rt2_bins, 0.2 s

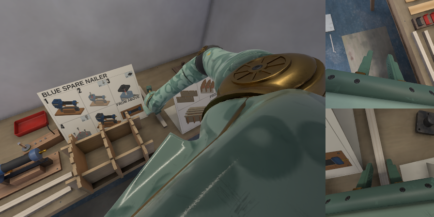R 421 -472 44, 35 -37 -86, -41 -89 21, 33. L 342 412 181, 47 33 -82, 58 -81 0, 33. Base. Head -54 52. Camera 67 -62 727, 36 -51 -78, -81 -58 0

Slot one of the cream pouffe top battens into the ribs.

0 127 126 115 128 128 128 156 128 128 128 128 128 128 178 128 128 128 128 128
